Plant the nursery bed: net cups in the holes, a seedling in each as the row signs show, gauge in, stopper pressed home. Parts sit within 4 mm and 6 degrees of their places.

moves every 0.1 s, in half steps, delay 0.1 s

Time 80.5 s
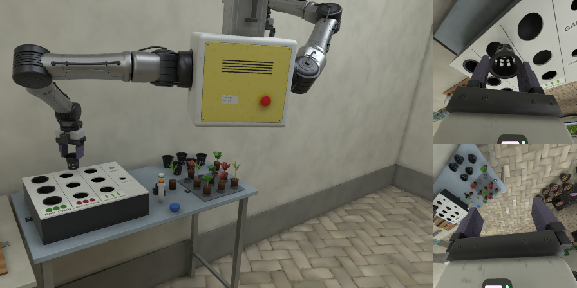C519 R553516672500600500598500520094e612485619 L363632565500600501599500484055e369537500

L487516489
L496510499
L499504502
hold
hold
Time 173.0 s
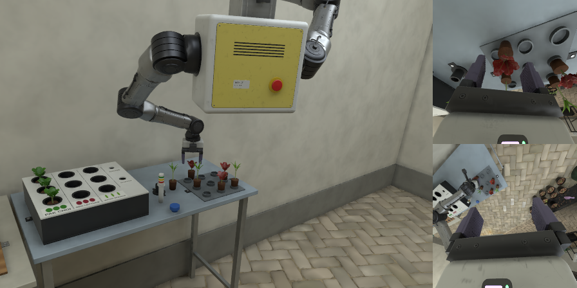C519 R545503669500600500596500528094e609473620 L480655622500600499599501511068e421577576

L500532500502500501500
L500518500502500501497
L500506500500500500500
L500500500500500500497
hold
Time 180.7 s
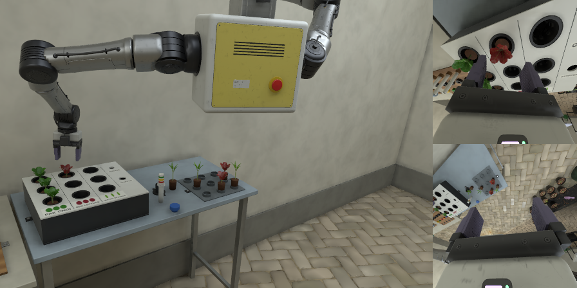C519 R545503669500600500596500528094e609473620 L362632564496600495599504512064e372534505

L594458535501496498500
L604482537501494498500
L609502539501494498500
L611512540
L609514539501496498500e503532563
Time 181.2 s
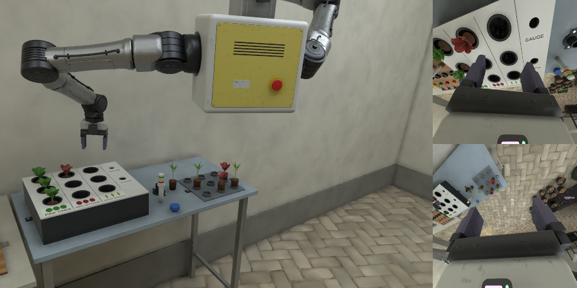C519 R545503669500600500596500528094e609473620 L388625573497600496599504516067e371534507

L607514538501494498500e506532568
L607514538501494498500e511538572
L609514539503496499500e516542574
L609514539502496501500
L607514538500494500500
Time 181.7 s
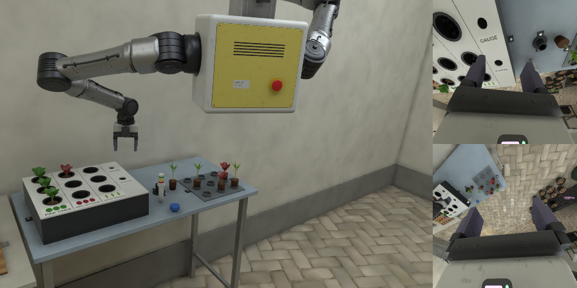C519 R545503669500600500596500528094e609473620 L416628583498600497598503520067e373544524

L607514538501494498500
L607512538
L607514538503496499500e546546584
L607514538503494499500e553544585
L605512539e560544581
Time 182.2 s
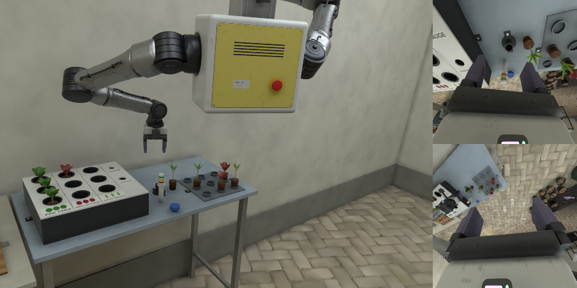C519 R545503669500600500596500528094e609473620 L444632593498600498597502525067e383557545

L607512538500496500500e568546577
L607514538500494500500e573542575
L607514538501494498500e577540570
L605514538503496499500e581536565
L607512538503496499500
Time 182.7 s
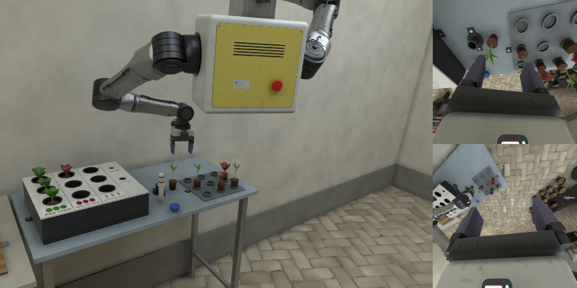C519 R545503669500600500596500528094e609473620 L472635604499600498595502530067e401568566

L609512539503496499500
L607514538501494498500
L605516538500494500500
L604518537502496501500e602518543
L600522536503496499500e598514535
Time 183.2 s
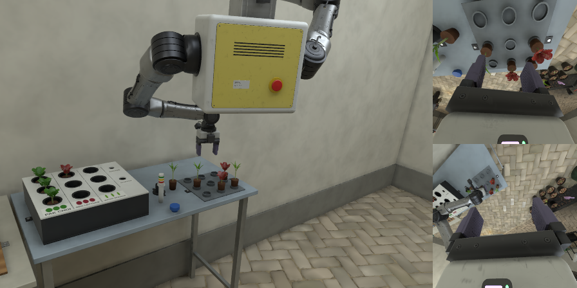C519 R545503669500600500596500528094e609473620 L500639614499600498594501534067e425576580

L590524532503496499500e591514524
L570526525e576514514
L551526518501498498500e557512508
L526526511
L509520503
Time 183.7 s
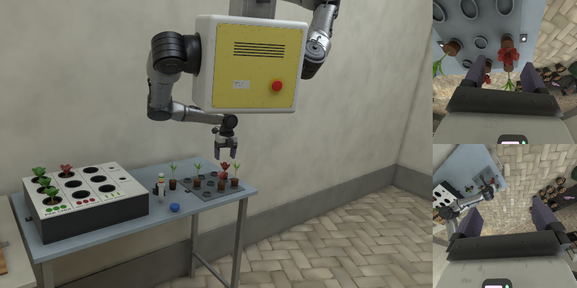C519 R545503669500600500596500528094e609473620 L519646621500600499593500537067e447580586

L502512501502500501500
hold
hold
hold
L500516500
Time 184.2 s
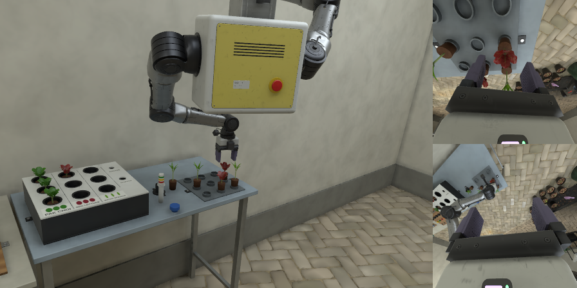C519 R545503669500600500596500528094e609473620 L520648621500600500593500537067e450581585

L502534501
L502548501
L502548501500500500497
L500542500500500500496
L500532500
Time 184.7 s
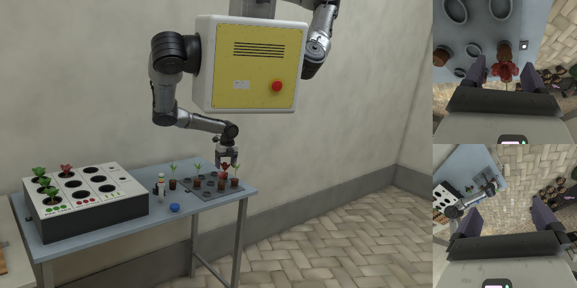C519 R545503669500600500596500528094e609473620 L520658621500600500593500537067e453584583

L498516499
L500504500
L500500500500500500497
hold
L500500500500500500497
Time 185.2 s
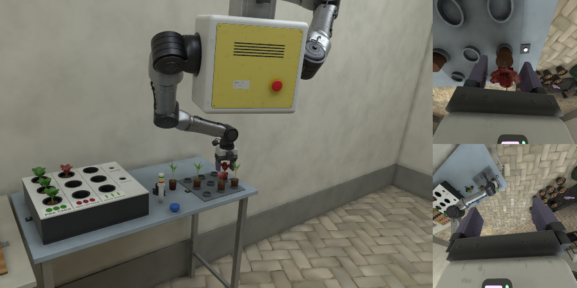C519 R545503669500600500596500528094e609473620 L520661621500600500593500537060e455586582

hold
L500500500500500500497
hold
L500500500500500500497
hold
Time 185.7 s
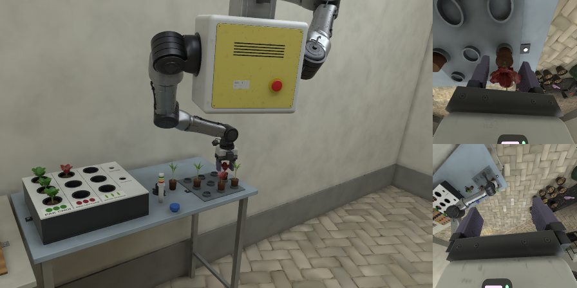C519 R545503669500600500596500528094e609473620 L520661621500600500593500537051e455586582

L500500500500500500497
hold
L500500500500500500497
hold
hold
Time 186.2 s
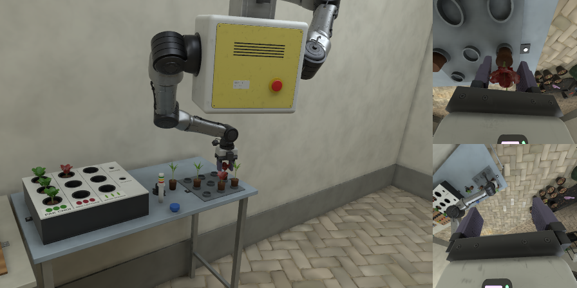C519 R545503669500600500596500528094e609473620 L520661621500600500593500537046e455586582

L500500500500500500497
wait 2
L500500500500500500497
hold
L500496500
L500476500
L498450499500500500497e478478515
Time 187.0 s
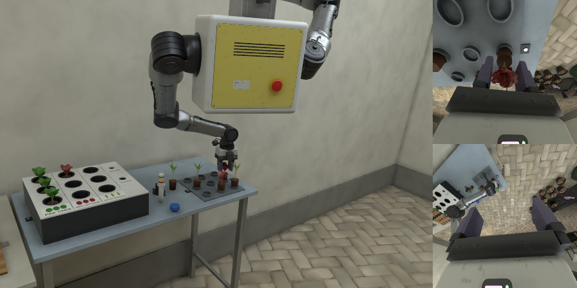C519 R545503669500600500596500528094e609473620 L520661621500600500593500537042e455586582

L491422497500500500496e461468520
L479404493500500500509e446464519
L462400482500500500497e433466510
L448408473e423466502
L431422463e413468493
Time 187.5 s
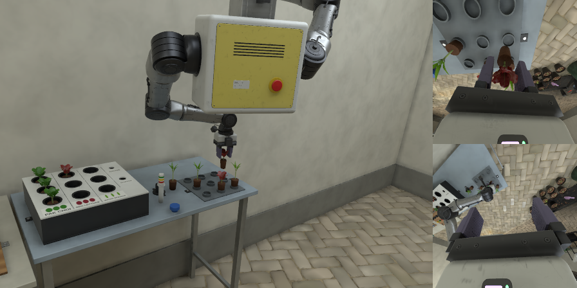C519 R545503669500600500596500528094e609473620 L516641619500600500593500537040e443579586

L418438456497500501509
L409454453
L403468451500500500509
L400480447500500500497
L399490445499500502496e404476440
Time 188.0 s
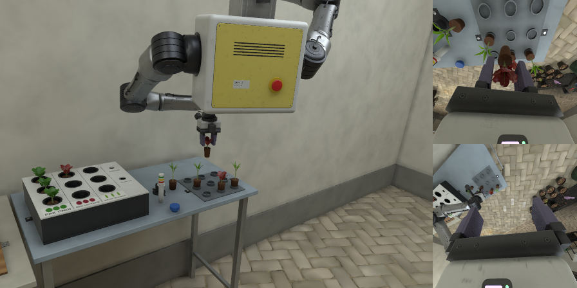C519 R545503669500600500596500528094e609473620 L495625608500600501593500536039e419572579

L400498447499500502509e410472436
L400502447499500502497e414472427
L400504447e416472419
L400506447e420468414
L400506447e427464408
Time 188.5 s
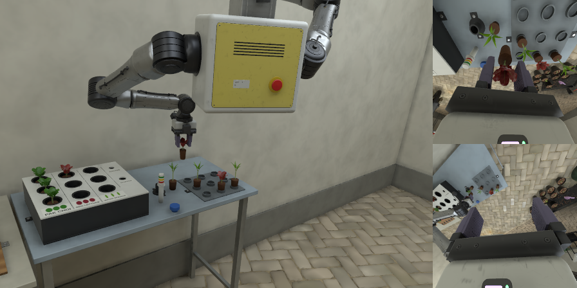C519 R545503669500600500596500528094e609473620 L469624594499600501593501536038e396565561

L398504447e434460404
L400504447e439456402
L400504447500500500509e448452401
L400504447500500500497e456446402
L398506447
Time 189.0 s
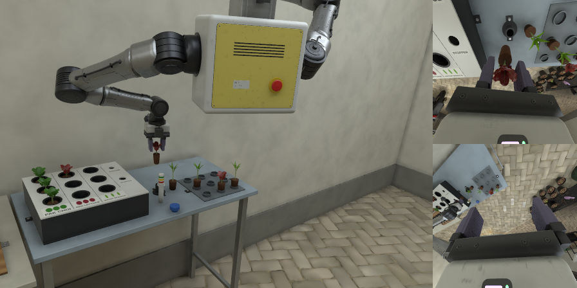C519 R545503669500600500596500528094e609473620 L443625580499600501593501536037e379554536

L400506447
L400504447499498502500
L400504447
L399504449
L400504447
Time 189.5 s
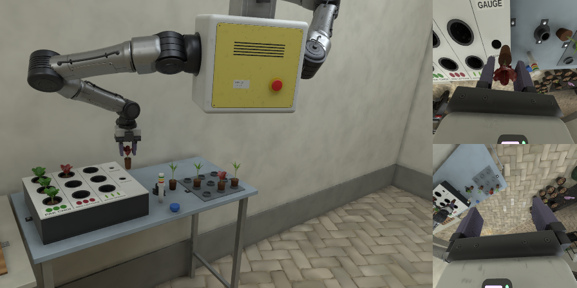C519 R545503669500600500596500528094e609473620 L416627566499600500593501537037e372540511

L400504447
L400504447
L399506449
L407506452501500503500
L415508457
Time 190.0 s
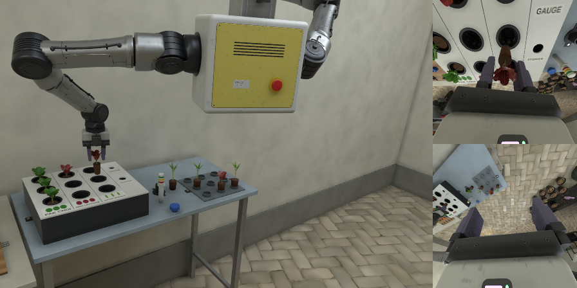C519 R545503669500600500596500528094e609473620 L390628552499600500593501537037e373528493

L431512463
L448514473
L469516485
L487516493
L499510497
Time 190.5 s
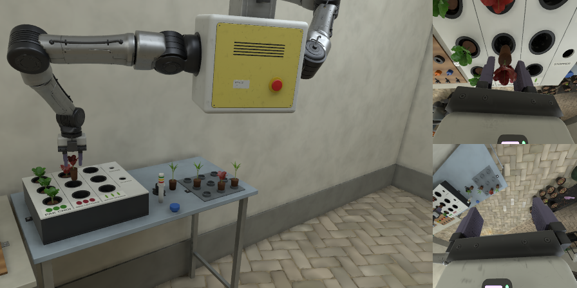C519 R545503669500600500596500528094e609473620 L374631544498600501593502537037e374524489

hold
hold
hold
L497522501497500501500
L497544503496500501500
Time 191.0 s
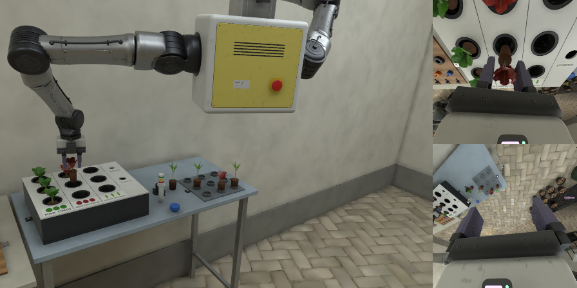C519 R545503669500600500596500528094e609473620 L373633543497600501593502537037e374525489

L499560504496500501500
L499562502
L501554498
L500540500500500500527
L500522500
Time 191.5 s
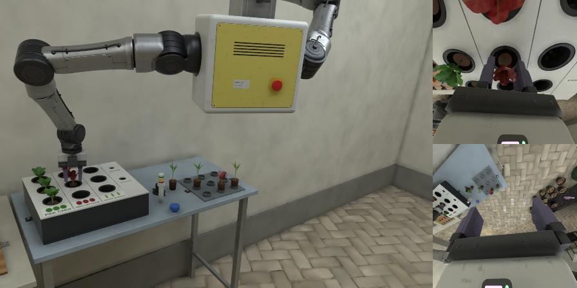C519 R545503669500600500596500528094e609473620 L373647544497600498593503537037e373533497

hold
hold
hold
hold
hold
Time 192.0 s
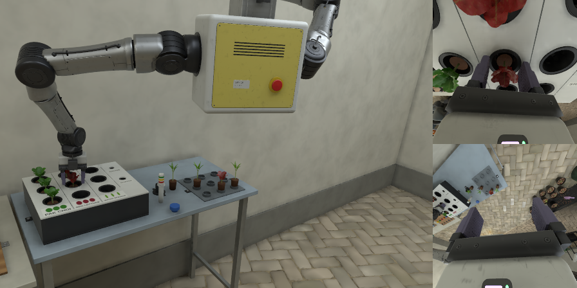C519 R545503669500600500596500528094e609473620 L373649544497600498593503537059e373535498

hold
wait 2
L500476500
L502450501
L509424503500498500500
L523410508500494500504
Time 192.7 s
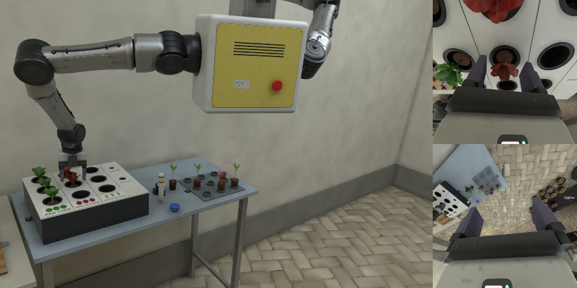C519 R545503669500600500596500528094e609473620 L373644544497600498593503537064e373532496

L545412516500486500500
L568426524501478498500
L589454532501472498500
L601478534500468500500
L605498538500466500500
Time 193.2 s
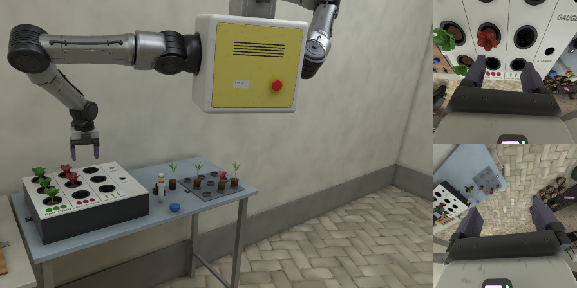C519 R545503669500600500596500528094e609473620 L386624548498600498586503550068e374524490

L607508538501466498500
L606512536503468499500e494550566
L606512536502468501500
L604510537500466500500
L606512536501466498500
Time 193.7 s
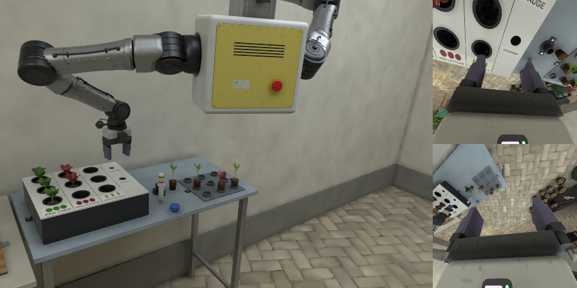C519 R545503669500600500596500528094e609473620 L414626558498600499568503573068e372536504

L604514535501466498500
L604514535501466498500
L606512536500468500500
L606512536502468501500e544574590
L604512535502466501500e551570588
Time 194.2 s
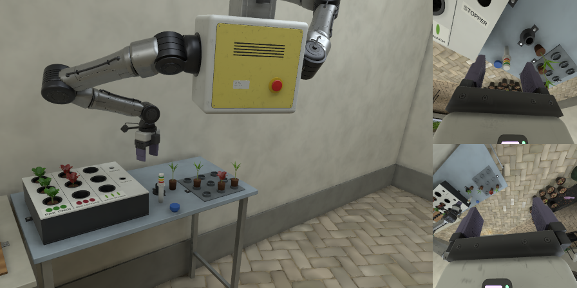C519 R545503669500600500596500528094e609473620 L441629567499600498543502590068e377555527

L604512537501466498500
L604512537501466498500
L604512535501468498500
L604514535500468500500e582566567
L605514538502468501500e592572552
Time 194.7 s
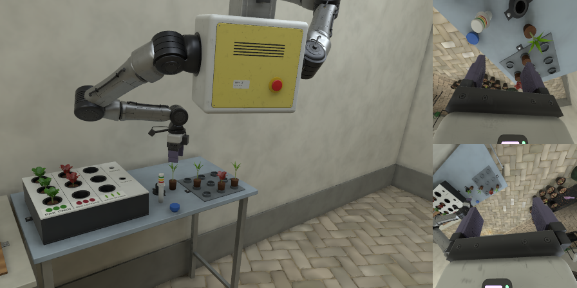C519 R545503669500600500596500528094e609473620 L469632577500600499514501599068e394574547

L604514537502468501500e599576533
L605518533501468498500e607578515
L602522534501468498500e612572508
L601524534502468501500e615570499
L593528531502470501500e616566484
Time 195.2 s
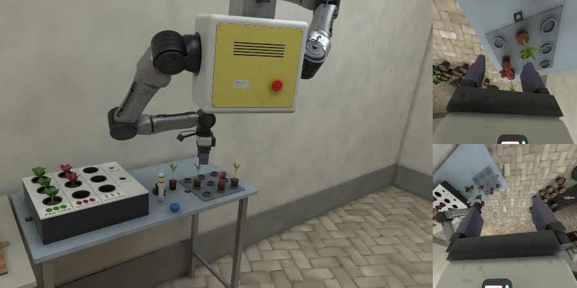C519 R545503669500600500596500528094e609473620 L496637586500600499485501599068e420593556

L582532527502474501500e607556472
L560534521502480501500e583538475
L541536517503488499500e558524480
L518530509503494499500e532516482
L506522502e517512483
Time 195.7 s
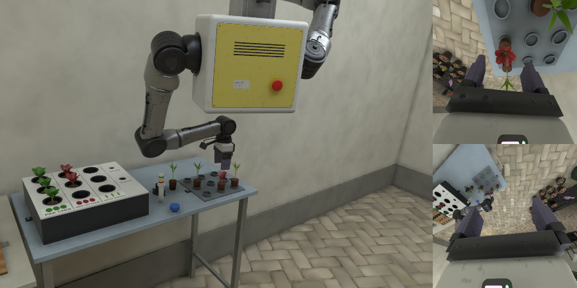C519 R545503669500600500596500528094e609473620 L515645593500600500464500593068e445606551

L500512500500500500500
hold
hold
hold
L499516502e510508484
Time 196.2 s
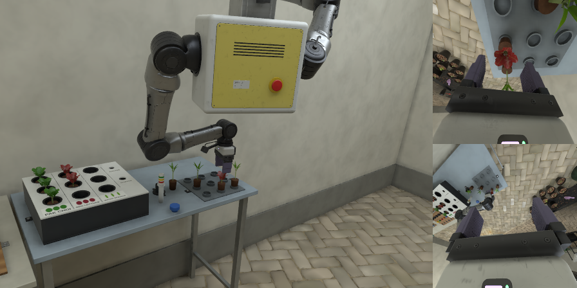C519 R545503669500600500596500528094e609473620 L516648593500600500464500593068e448607549

L499534504e519514471
L500548500e524518464
L500548500500500500497e525516466
L500542500500500500496e523512472
L500530500e516508478
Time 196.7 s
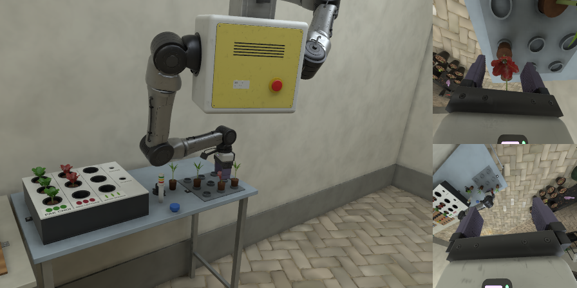C519 R545503669500600500596500528094e609473620 L516656594500600500463501593068e452610543

L500516500
L500506500
L500500500502500501497
L500500500
L500500500500500500497
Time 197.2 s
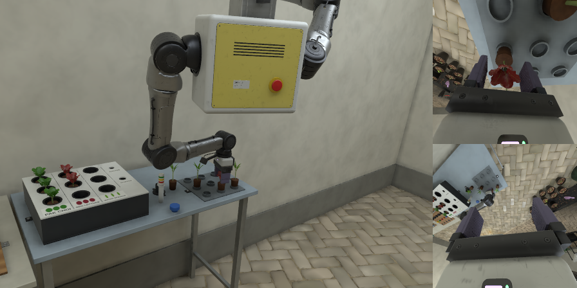C519 R545503669500600500596500528094e609473620 L516661594500600500463500593061e454612540

hold
L500500500500500500497
hold
L500500500500500500497
hold
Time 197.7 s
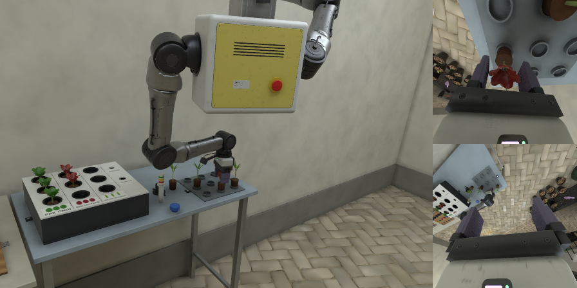C519 R545503669500600500596500528094e609473620 L516661594500600500463500593055e454612540

L500498500500500500497
hold
L500500500500500500497
hold
hold
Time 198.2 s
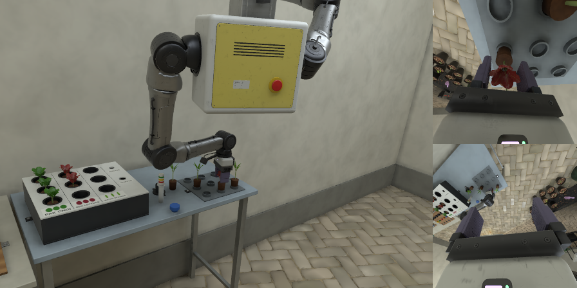C519 R545503669500600500596500528094e609473620 L516660594500600500464500593048e454612540

L500500500500500500497
hold
hold
L500500500500500500497
hold
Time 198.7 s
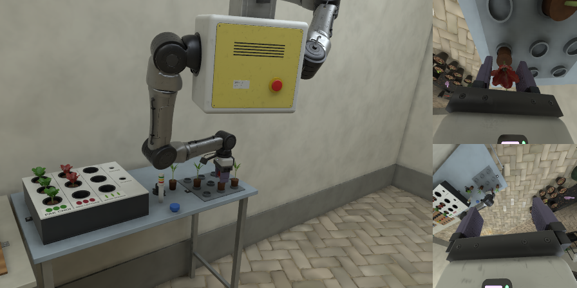C519 R545503669500600500596500528094e609473620 L516661594500600500463500593044e454612540

hold
L500500500500500500497
L500496500
L501476498e506502489
L495452496e509506482
L483432483501502498500
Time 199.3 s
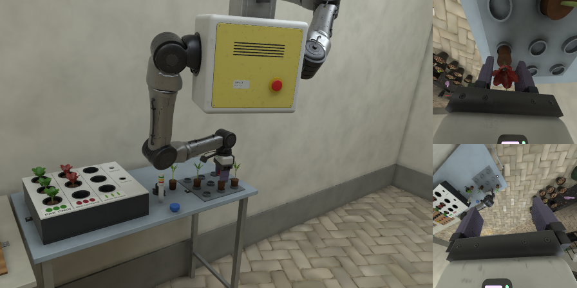C519 R545503669500600500596500528094e609473620 L516657594500600500463500593041e455612539

L464420470499504497497
L441426456499508496509
L430440445499510496497
L420456438499510496496e414490448
L415466436499510496509e408482444
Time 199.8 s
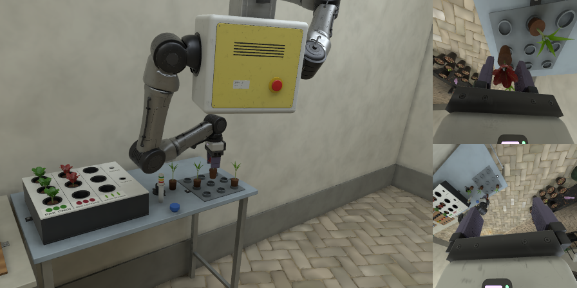C519 R545503669500600500596500528094e609473620 L503639584504600501469501595040e445612531

L410474436499512496500e403474438
L411480434499512496500e403466433
L410486436499510496497e400456430
L407490439500510494500
L406492441500512494500
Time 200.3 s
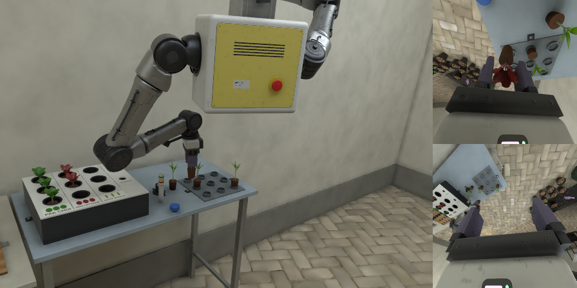C519 R545503669500600500596500528094e609473620 L480633567508600500478501598039e420605514

L404492440499512496509
L405492445499512496497
L402492446500510494500e403386440
L402494448500510494500e406370449
L401494450500512494500
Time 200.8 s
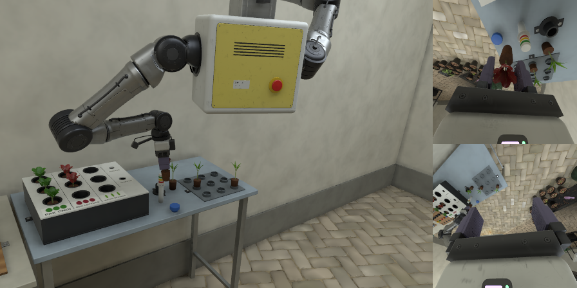C519 R545503669500600500596500528094e609473620 L455631552514599500489502599038e394582495

L400492452500512494500
L400492452499512496500
L399492456499510496500
L398494457500510494500
L398492459500512494500
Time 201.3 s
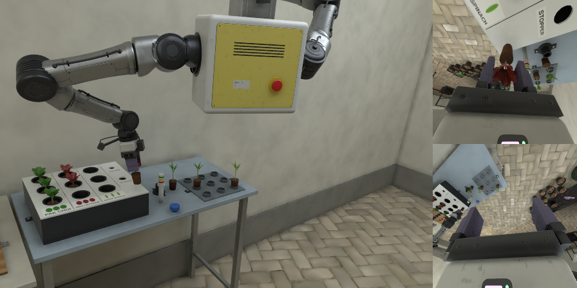C519 R545503669500600500596500528094e609473620 L429630539519598498499502600037e376543489

L398492459500512494500
L397492461500510494500
L396492463500510494500
L403494468499510496500
L412498473499510496500
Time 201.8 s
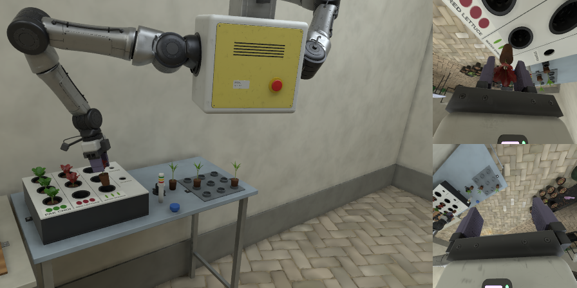C519 R545503669500600500596500528094e609473620 L402627529524597496509502600037e372512497

L429504479501508496500
L445508482501506496500
L470512489
L487514495
L498510499500502500500
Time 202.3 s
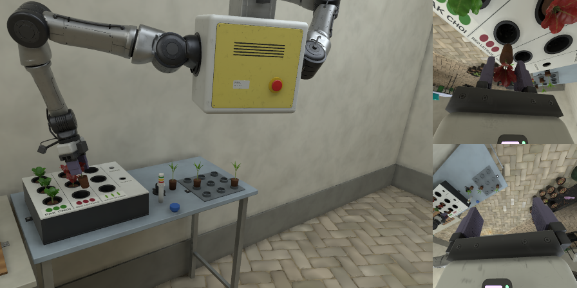C519 R545503669500600500596500528094e609473620 L388629524526596495514501599037e373508498

hold
hold
L500500500
L500502500499500502500
L499506497497500508500
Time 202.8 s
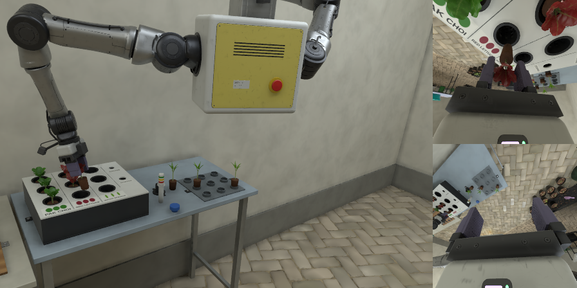C519 R545503669500600500596500528094e609473620 L387630524526596495515501599037e373509497

L499512497495500513500
L499516497495500520500
L500520500494500523500
L498526499494500523500
L499536497495500520500
